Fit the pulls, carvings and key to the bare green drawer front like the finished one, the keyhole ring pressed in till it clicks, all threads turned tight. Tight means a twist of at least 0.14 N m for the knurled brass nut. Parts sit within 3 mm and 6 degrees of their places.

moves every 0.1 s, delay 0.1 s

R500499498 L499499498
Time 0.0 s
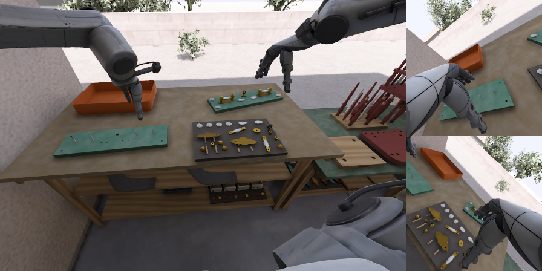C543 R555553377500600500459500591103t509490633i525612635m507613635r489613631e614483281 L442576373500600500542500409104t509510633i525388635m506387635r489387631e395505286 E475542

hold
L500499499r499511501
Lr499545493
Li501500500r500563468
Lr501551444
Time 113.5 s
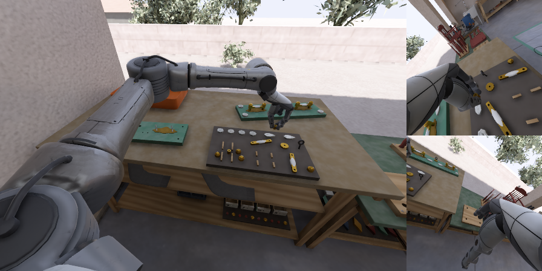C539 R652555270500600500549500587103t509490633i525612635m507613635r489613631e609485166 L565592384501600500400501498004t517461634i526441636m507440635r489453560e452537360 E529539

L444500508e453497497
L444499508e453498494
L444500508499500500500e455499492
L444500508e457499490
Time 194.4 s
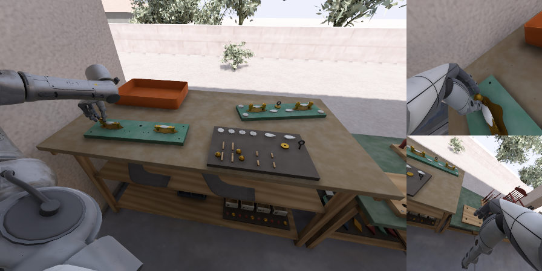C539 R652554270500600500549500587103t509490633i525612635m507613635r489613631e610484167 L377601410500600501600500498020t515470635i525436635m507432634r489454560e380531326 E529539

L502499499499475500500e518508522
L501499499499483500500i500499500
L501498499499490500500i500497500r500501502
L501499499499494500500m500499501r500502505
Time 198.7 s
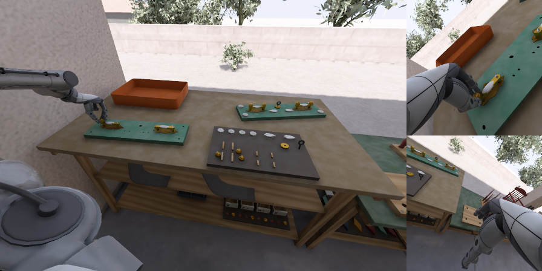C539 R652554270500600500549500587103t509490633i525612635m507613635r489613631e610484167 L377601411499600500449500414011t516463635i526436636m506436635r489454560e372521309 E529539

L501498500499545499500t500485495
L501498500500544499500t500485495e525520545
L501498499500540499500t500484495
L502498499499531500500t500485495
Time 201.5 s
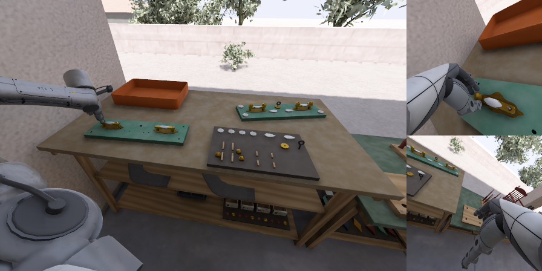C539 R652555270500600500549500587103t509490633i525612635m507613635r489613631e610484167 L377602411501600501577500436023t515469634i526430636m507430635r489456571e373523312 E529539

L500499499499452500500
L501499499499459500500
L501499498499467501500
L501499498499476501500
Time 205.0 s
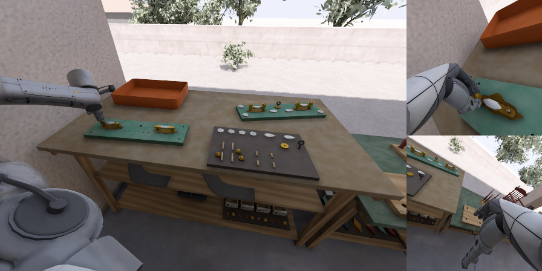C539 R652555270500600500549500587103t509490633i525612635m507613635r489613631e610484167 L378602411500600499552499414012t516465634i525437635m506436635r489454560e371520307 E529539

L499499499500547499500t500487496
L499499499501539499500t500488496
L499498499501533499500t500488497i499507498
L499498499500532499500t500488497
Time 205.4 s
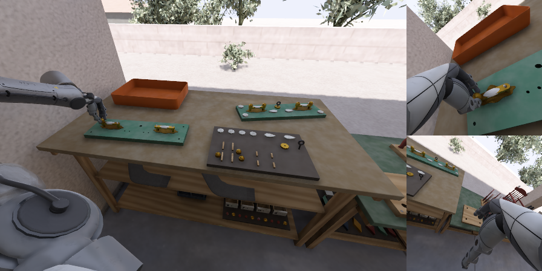C539 R652555270500600500549500587103t509490633i525612635m507613635r489613631e610484167 L377602411500600499494499400012t516464634i526436635m506436635r489454560e371518304 E529539

L499499499500532500500t499488497
L500499499500532500500t499489496
L500499499500534499500t499489496
L500499500499540499500t499489496i498508497
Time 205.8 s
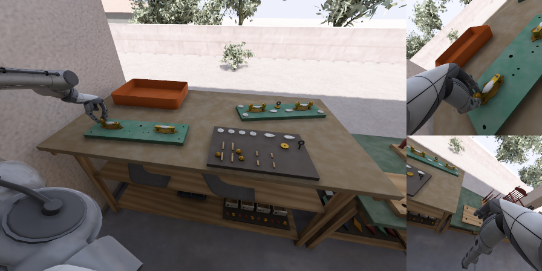C539 R652555270500600500549500587103t509490633i525612635m507613635r489613631e610484167 L377602411499600500448500415012t516464634i526436636m506436635r489454560e372522310 E529539

L501498500499546499500t499489496
L501498500500545499500t499489497e525525545
L501498499500539499500t499488497
L501497499500529500500t499489497
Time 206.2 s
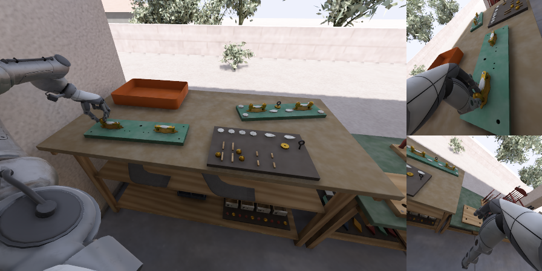C539 R652554270500600500549500587103t509490633i525612635m507613635r489613631e610484167 L377602411500600501408500461012t516464634i526436635m506436635r489454560e381531326 E529539

L501498499499520500500t499488497
L501498499499510500500t499488496
Lt499488496
Lt498488496
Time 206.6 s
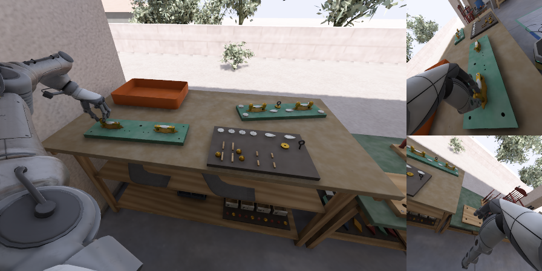C539 R652554270500600500549500587103t509490633i525612635m507613635r489613631e610484166 L377602411500600500402500479012t516464634i526436635m506436635r489454560e386535333 E529539

Lt498488496
Lt499491497i499506498m500504498
L501498498500496500500t499496499i499502499m500502499
L501498499500489500500t500499500i500499500m500499500
L501497499500480500500t500500499
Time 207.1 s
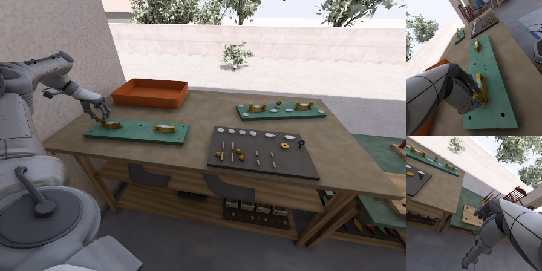C539 R652554270500600500549500587103t509490633i525612635m507613635r489613631e610484166 L377602411500600500403500474013t516465634i526436635m506436635r489454560e384533330 E529539

L501498499500471500500t500500499i500499500m500499500
L500498498500460500500t500500499i500499500m500498500
L499499497500453500500t500502500i500497500m500497500
L500498498501456500500i500497500
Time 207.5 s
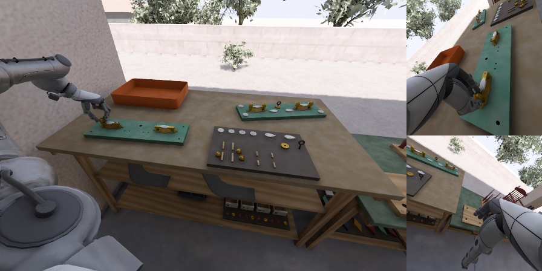C539 R652554270500600500549500587103t509490633i525612635m507613635r489613631e610484166 L377602411500600498427499432017t516467633i526434635m506434635r489454560e374524315 E529539

L501498498502463500500
L501498499502466501500t500500501m500498500r500501502
L500498499501468501500i500499500r500502505
L501498500501469500500r500502506
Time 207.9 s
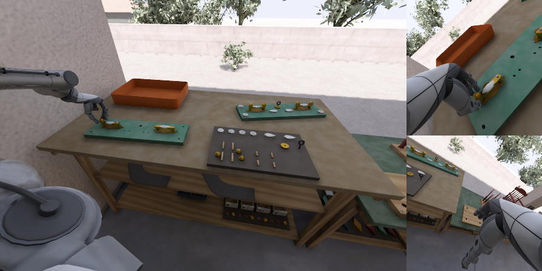C539 R652554270500600500549500587103t509490633i525612635m507613635r489613631e610484167 L377601411500600499474499404021t515468634i526431635m506432635r489455562e371519305 E529539

L501499499501469500500r500501506
L502499499501466500500i499500500r500501505
L501499499501461500500r500500504
L500498500501456501500
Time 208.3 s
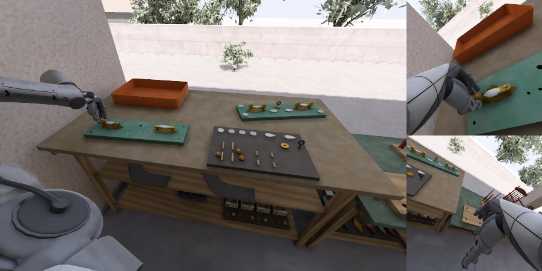C539 R652554270500600500549500587103t509490633i525612635m507613635r489613631e610484167 L378601411501600499522499402021t515468634i526431635m506431635r489457569e371518305 E529539

L500498500501452501500m501499500
L500499500501449501500
L500499500500449501500
L500499499500451500500
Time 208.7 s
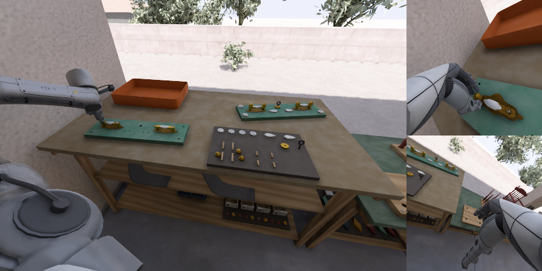C539 R652554270500600500549500587103t509490633i525612635m507613635r489613631e610484167 L377601411500600501580500441022t515468634i525431635m507430635r489456571e374525314 E529539

L501499499499457500500e518519534
Re503502499 L501499499499465500500
L501499499499474501500
L501500498499482501500
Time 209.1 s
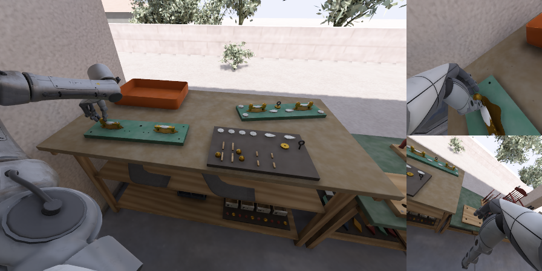C539 R652555270500600500549500587103t509490633i525612635m507613635r489613631e610485166 L377601411500600501600500495022t515468634i525431635m507430635r489456571e380531325 E529539

L501500498499489500500
L500500499499494500500
L500499499500497500500
L500498499500499500500
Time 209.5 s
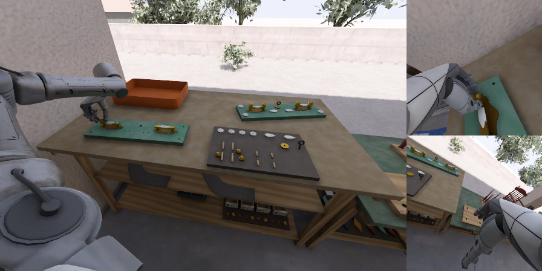C539 R652555270500600500549500587103t509490633i525612635m507613635r489613631e610485166 L377602411500600500600500510022t515468634i525431635m507430635r489456571e382533328 E529539

hold
hold
Lt501497500i500502500m500502500
Lt501494500i500505500m500505500
Lt501497500
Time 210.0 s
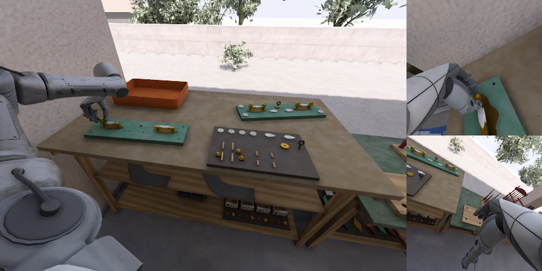C539 R652555270500600500549500587103t509490633i525612635m507613635r489613631e610485166 L377602411500600500599500510020t516467635i525432635m507431635r489456571e382533328 E529539

Lt500500499i500505500m500505500
L500499498i500505500m499500500
Lt501495499i500501499m499501499
Lt501489498i500502499m500503499r500500499
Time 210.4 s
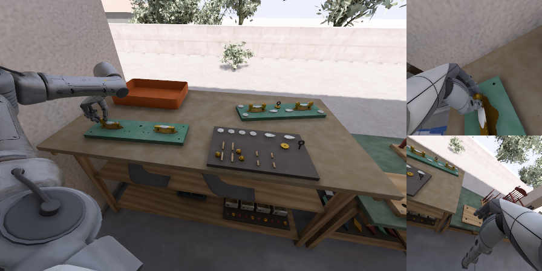C539 R652555270500600500549500587103t509490633i525612635m507613635r489613631e610485166 L377602411500600500599500510016t516467634i526437636m507434635r489456571e382533328 E529539

Lt501487497i499503498m500504498r500500497
Lt501491498i499503499m500503499
Lt501491498i499504499m500504499r500500497
L500499499500501500500t501490497m500504498r500500497
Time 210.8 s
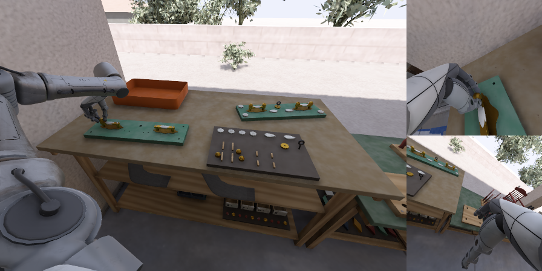C539 R652555270500600500549500587103t509490633i525612635m507613635r489613631e610485166 L377602411500600500599500510014t516465634i526436635m507435635r489456568e382533328 E529539

L500499499500506500500t501489497i499505498r500500497
L500499499500514500500t501489497m500505498r500500497
L499499499500524500500t501489497r500499497
L499499499501533500500t501488497r500499497
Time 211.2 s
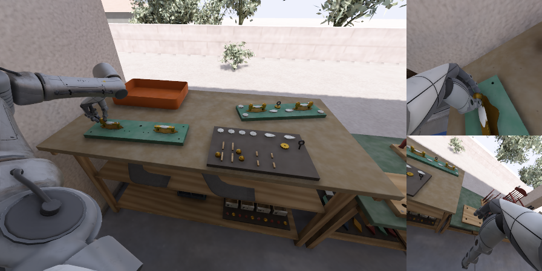C539 R652555270500600500549500587103t509490633i525612635m507613635r489613631e610485166 L377602411500600500600500496013t516465634i525436635m507435635r489456564e379531324 E529539

L499498499501542500500t501486496i499505499m499506498
L499499499500549499500t502484495i499506498m499506497r500499498
L499499499500552499500t502484495
L499499499501552499500t501485495r500499499
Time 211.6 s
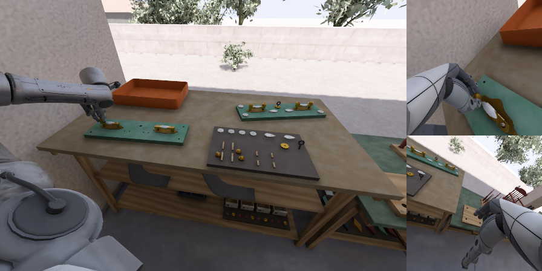C539 R652555270500600500549500587103t509490633i525612635m507613635r489613631e610485166 L377602411500600499577500436013t516465634i525437635m506436635r489455561e372522311 E529539

L500499499501551499500t501485496
L499499499501549499500t501485496
L499498499501541499500t501486496
L499498499501535499500t501486495
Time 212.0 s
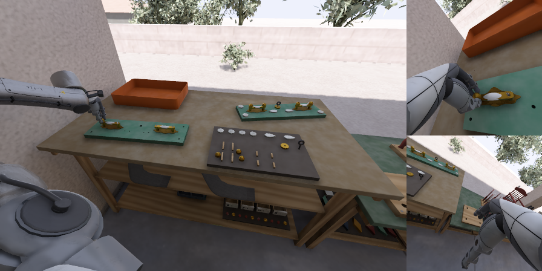C539 R652555270500600500549500587103t509490633i525612635m507613635r489613631e611485167 L378602411500600499515499401012t516464634i526436635m506435635r489454561e371517305 E529539

L499499500500532500500t501486496
L499499500500532500500t501486496
L500499499500532499500t501486496
L500499500500533499500t501486496
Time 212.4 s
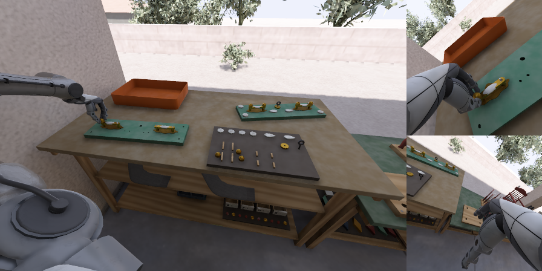C539 R652555270500600500549500587103t509490633i525612635m507613635r489613631e610485167 L377602411499600500468499405012t516464634i526435635m506436634r489454561e371520308 E529539

L500499500500538499500t501487496i498508498
L501498500500546499500t501487496
L502498500500547499500t500487496
L502498500500541499500t500487496e527526544
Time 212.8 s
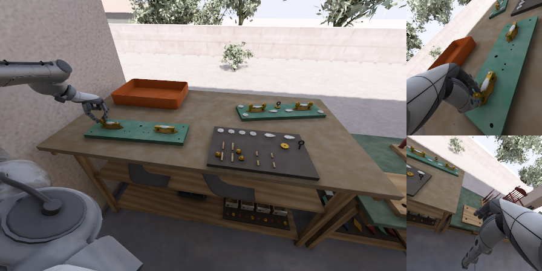C539 R652555270500600500549500587103t509490633i525612635m507613635r489613631e611485166 L377602411500600500420500439012t516464634i525435635m506436634r489454561e377528321 E529539

L502498499500531499500t500487496
L502498499499522500500t500487496i499508497
L501498499499513500500t500486496
Lt500486496
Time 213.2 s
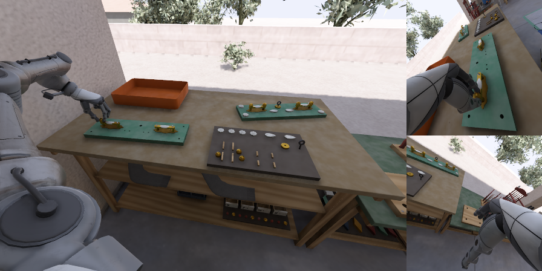C539 R652554270500600500549500587103t509490633i525612635m507613635r489613631e610485166 L377602411500600500403500476012t516464634i526436635m506436634r489454561e386535332 E529539

Lt500486496
L502498499500501500500t500486496
Lt500486496
Lt500487496i498506498
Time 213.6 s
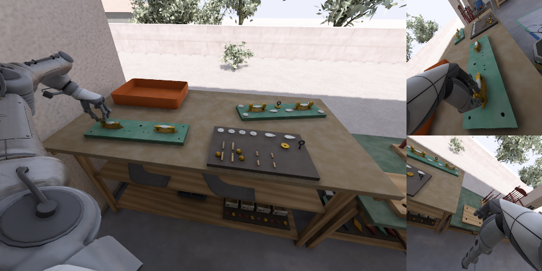C539 R652554270500600500549500587103t509490633i525612635m507613635r489613631e611485166 L377602411500600500402500479012t516464635i526436635m506436634r489454561e387536333 E529539

L501498498500496500500t500493498i499503499m500502499
L501498498500491500500t500499500i501500500m500499500
L501497498500483500500t500501500i500499500
L501497499501473500500i500499500m500499500
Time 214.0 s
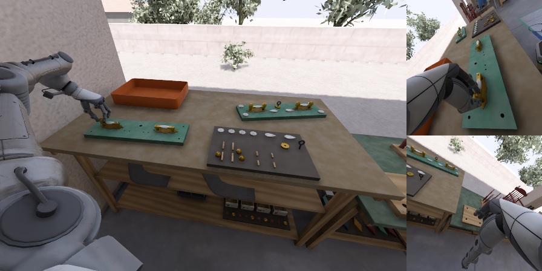C539 R652554270500600500549500587103t509490633i525612635m507613635r489613631e610485166 L377602411500600499404500470014t516466635i526436635m506435635r489454561e382533328 E529539

L500498498501463500500i500499500m500499500
L499499498500455500500t500501500i500498500m500498500
L500499498501455500500t500503500i500496500m500497500
L501498498501461500500m500498500
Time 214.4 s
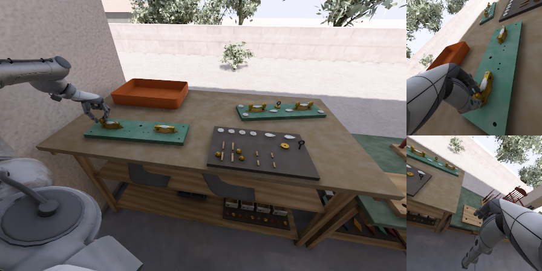C539 R652554270500600500549500587103t509490633i525612635m507613635r489613631e611485166 L377602411500600498435499424018t516467635i526433635m506433634r489454561e373523312 E529539

L500498499501465501500r500501502
L500498500501467501500r500501506
L501498499502468500500t500500499m501499500r500501506
L502498499502469500500t500499500m501499501r500501506
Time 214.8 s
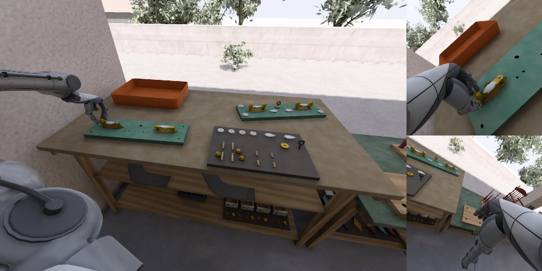C539 R652554270500600500549500587103t509490633i525612635m507613635r489613631e611485166 L377602411500600498482498402022t515469635i526430635m506432635r489455565e371518305 E529539

L502498499502468500500r500501505
L501498499501463501500
L500498500501457500500
L500499500501453500500
